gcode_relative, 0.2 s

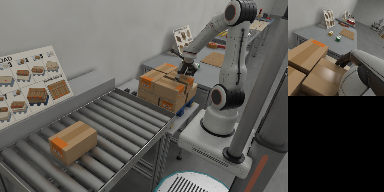R 449 -368 181, 25 -2 -97, 1 -100 2, 112, tips 21 2 177, 34 135 178, 9 135 177, -14 61 79, -31 60 72. Base. Camera -65 935 816, 45 -73 -51, -82 -56 9

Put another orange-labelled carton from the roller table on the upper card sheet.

G91 G1 X-0.7 Y-0.3 Z0.9 A0.0 B0.0 C0.0 S112.0
M100 (thumb) -1.1 -19.2 -1.0
M100 (index) 0.9 10.2 -1.0
M100 (middle) 0.0 10.2 0.0
